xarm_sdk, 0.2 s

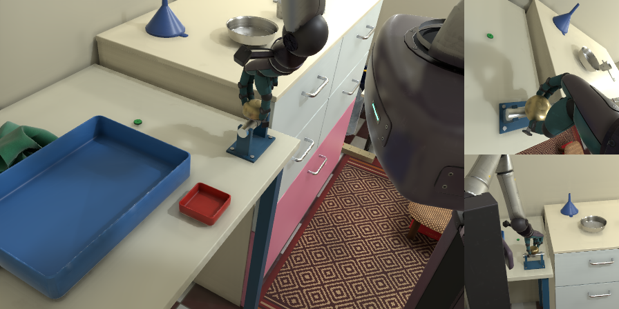R 307 -337 884, -2 -1 -100, 58 -82 0, 48, tips 15 14 124, 25 76 125, 6 77 125, -10 43 56, -22 42 51. Camera 247 475 1373, 10 -79 -61, -98 -18 7
arm.set_servo_cartesian([306.6, -337.0, 883.9, 180.0, 1.1, 35.4])
arm.set_gripper_position(424)
arm.move_thumb(14.8, 13.7, 124.4)
arm.move_index(24.9, 75.7, 125.3)
arm.move_middle(6.1, 77.3, 125.3)
arm.move_ring(-9.7, 43.2, 55.7)
arm.move_little(-22.0, 41.9, 50.7)

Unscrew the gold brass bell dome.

arm.set_servo_cartesian([304.7, -337.8, 884.4, 180.1, 0.1, 66.7])
arm.set_gripper_position(292)
arm.move_thumb(12.4, 41.1, 118.4)
arm.move_index(22.8, 63.7, 123.1)
arm.move_middle(6.6, 63.4, 121.6)
arm.move_ring(-9.8, 43.4, 55.6)
arm.move_little(-21.4, 41.1, 51.4)
